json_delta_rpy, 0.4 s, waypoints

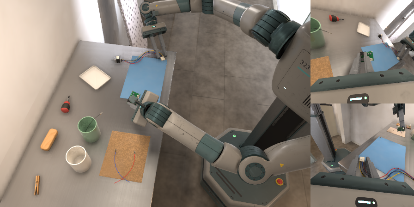R 266 -638 918, 23 85 -47, 97 -26 0, 30. L 576 -438 987, -1 -78 -63, -79 -38 48, 13. Camera 834 91 1851, -32 -45 -83, -81 58 0

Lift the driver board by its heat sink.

{"right": {"position": {"x": -0.1, "y": -0.4, "z": -0.7}, "rotation": {"roll": 0.2, "pitch": 0.1, "yaw": -0.6}, "grip": 0.00}, "left": {"position": {"x": 0.1, "y": -0.1, "z": -0.2}, "grip": 0.00}}
